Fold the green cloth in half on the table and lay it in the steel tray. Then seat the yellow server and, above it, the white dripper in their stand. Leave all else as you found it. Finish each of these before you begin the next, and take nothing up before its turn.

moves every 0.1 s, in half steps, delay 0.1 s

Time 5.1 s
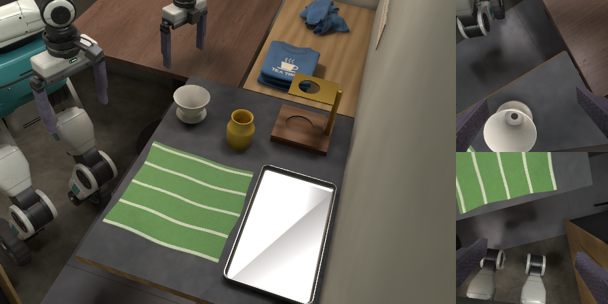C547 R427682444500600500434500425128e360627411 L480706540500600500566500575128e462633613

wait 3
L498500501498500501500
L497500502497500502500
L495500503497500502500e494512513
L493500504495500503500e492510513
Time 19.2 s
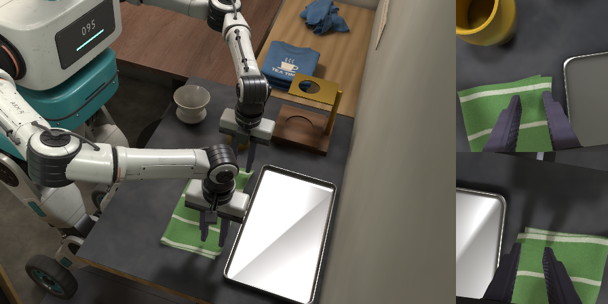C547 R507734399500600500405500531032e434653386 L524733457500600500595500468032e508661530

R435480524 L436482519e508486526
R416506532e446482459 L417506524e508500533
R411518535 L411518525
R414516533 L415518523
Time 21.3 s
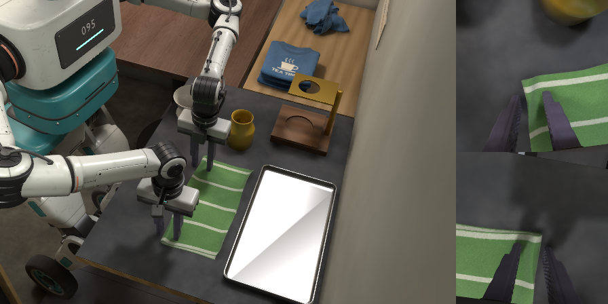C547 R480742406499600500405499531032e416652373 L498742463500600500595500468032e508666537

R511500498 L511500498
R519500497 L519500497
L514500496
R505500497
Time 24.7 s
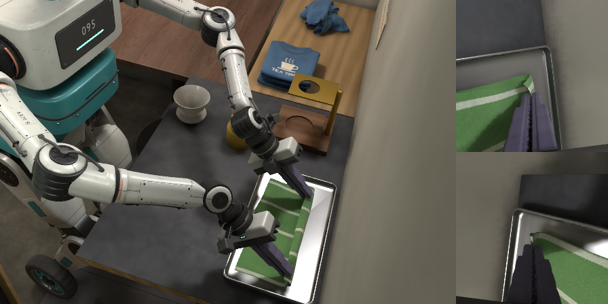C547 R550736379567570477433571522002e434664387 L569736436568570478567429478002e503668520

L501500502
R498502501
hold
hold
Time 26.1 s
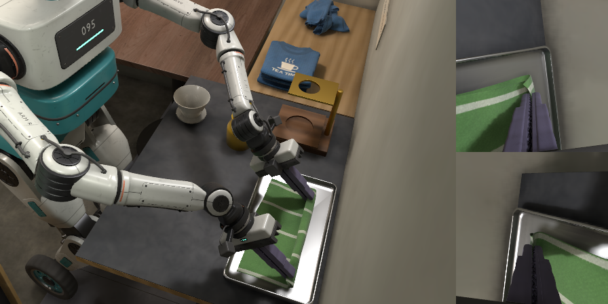C547 R551737379568570478434572522003e434665387 L570737436568569477566428479002e503668521

R494480499e496482493 L496480501e506482501
R491460501 L493460504
R485446503 L487446509
R478442507 L478442507
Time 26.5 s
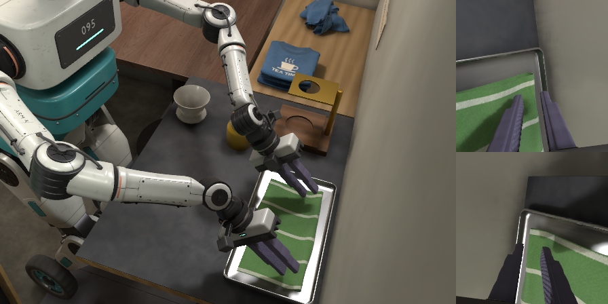C547 R550731380568570477434572522025e433662386 L569731437569569477566428479025e504665522

R472440509 L472440509
R471444510 L471444510
R482466505 L482466505
R494490502
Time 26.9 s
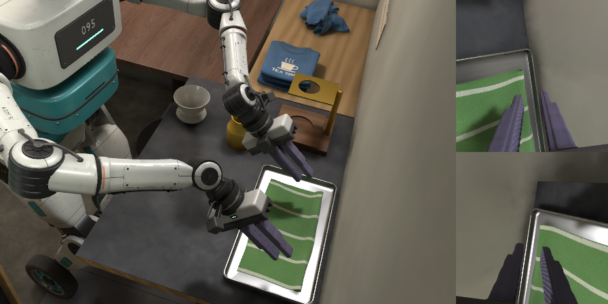C547 R544718382568569477434572522025e427654380 L563718439569569477566428479025e507658527

L500502500
hold
R500500500498498501540 L498500501500500500540
R491498501495492503540 L496500505506504498540
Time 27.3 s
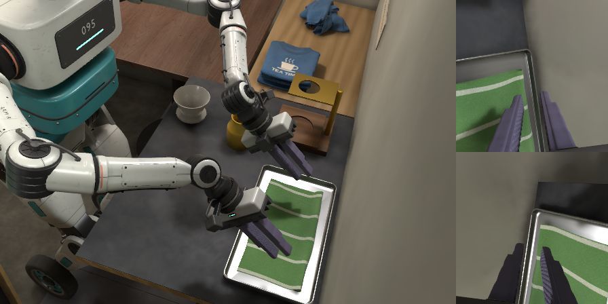C547 R543718382568570477434572522025e426654380 L562718439568569477566428479025e507657527

R481494503493484507540 L488498511516512494540
R468488507490476514540 L478492514525520491540e504476507
R459482510483468518540 L472490516531526489540
R451480513480462520540 L464490519536530486534
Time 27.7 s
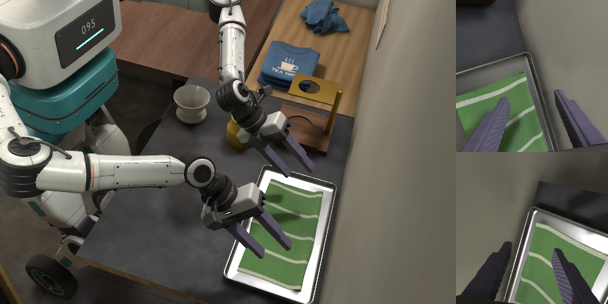C547 R538716383566573482426567507065e424651378 L559717441570569479559429462065e507655528

R447478511479458523540 L461490521541534485500
R447478511479456526540 L463488520541534485500
R447480511477456527522 L464488519541534485500e496464498
R449480510476456525500 L464490519541534485500e494462494
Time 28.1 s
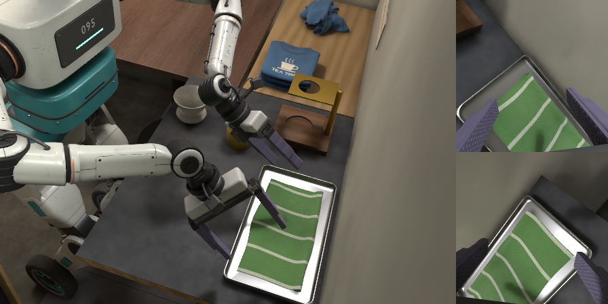C547 R527711385556582489419552471127e417644375 L551715446572566481537440429099e508648530

R449480510478456524500 L463488517542534487500
R448478508478458524500 L463488517542532487500
R448478508476458525500 L463488517541532485500
R446478509476458525500e494466506 L462488518541534485500
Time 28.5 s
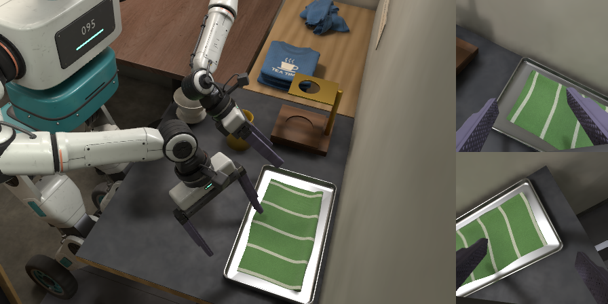C547 R515706387544589491427529438127e414639374 L542712450575564483509464407099e506640529

R446478509478458524500e493472504 L462490518539534486500
R454478507483464521500e495480503 L468490517534528487500
R464484504486472519500 L474492512528522491500
R477490501489480512500 L484496508518514495500
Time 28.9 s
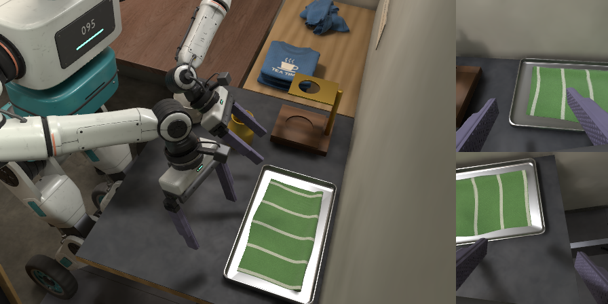C547 R504701389531594487446507416127e412633374 L535710453578561482483492402099e504633528

R487494502494488506500 L492498506512508497500
R493498500498496504500 L496498501506504498500
L497500499
hold
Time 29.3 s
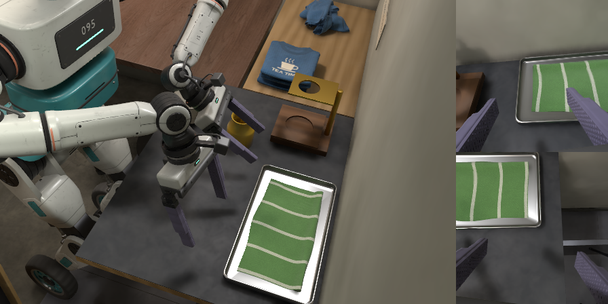C547 R501700389528595486453500412127e412631375 L533709454578560482477500403099e503631527

hold
B498500501
B490500508
B476500520
